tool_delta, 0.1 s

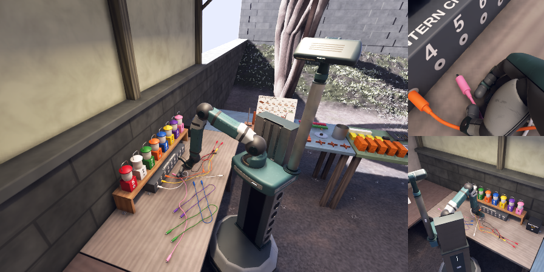R -185 982 1080, -58 72 -38, -2 46 89, 5, tips 17 32 106, 18 61 107, 6 43 75. Base. Camera 1752, 1 51 86, 100 -2 0

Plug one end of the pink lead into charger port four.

R499497503500493489501t500500500i499503501m500501501 B500500500
